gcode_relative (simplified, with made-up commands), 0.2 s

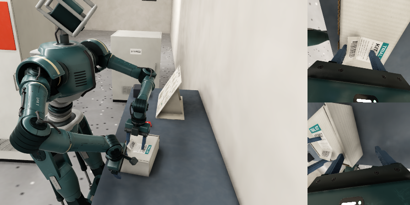R 352 -154 61, -1 53 -85, 2 -85 -53, 92. L 372 -27 93, -10 -1 -100, 100 1 -10, 64. Base. Camera 679 -975 753, -21 89 -40, 97 25 4

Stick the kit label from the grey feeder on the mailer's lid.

T2 G91 G1 X-1.4 Y0.2 Z-1.9 A0.1 B1.4 C0.0 S72.1
